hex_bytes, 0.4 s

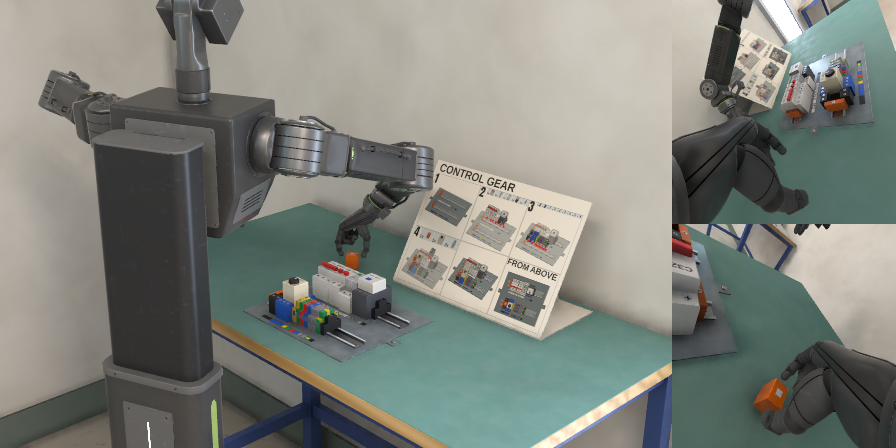R 34 937 2283, 0 100 0, -97 0 23, 27, tips 13 12 104, 13 67 106, 5 37 62, -8 33 56, -18 33 50. L -249 822 2191, 0 100 1, -100 0 8, 32, tips 13 -9 104, 13 -69 105, 5 -37 62, -8 -34 56, -18 -33 50. Base. Camera 973, 0 35 94, 100 1 0

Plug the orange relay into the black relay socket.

8047FE821800800800B578018038008037EA7FE8008008077F48018007FC8018178008008008008008009AF800800800800800800800800800800800800800800800800800800
